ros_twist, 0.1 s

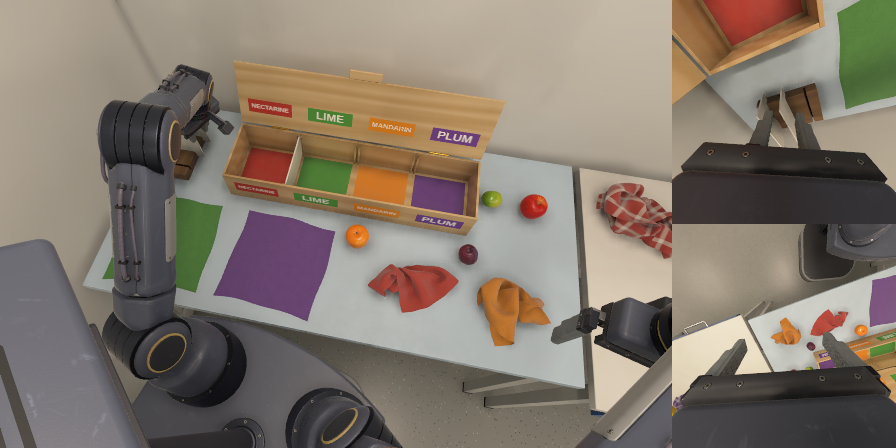R 305 -417 472, 0 0 -100, 0 100 0, 110. L 529 471 163, 6 33 -94, -98 19 0, 32. Base. Camera 92 -141 1003, 39 19 -90, 44 -90 0

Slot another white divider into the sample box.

right_twist: {linear: {x: 0.000, y: 0.000, z: 0.000}, angular: {x: 0.00, y: 0.00, z: 0.00}}
right_gripper: {position: 0.110}
left_twist: {linear: {x: -0.019, y: 0.114, z: -0.011}, angular: {x: -0.01, y: -0.03, z: 0.50}}
left_gripper: {position: 0.032}
cmd_vel: {linear: {x: 0.000, y: 0.000}, angular: {z: 0.00}}
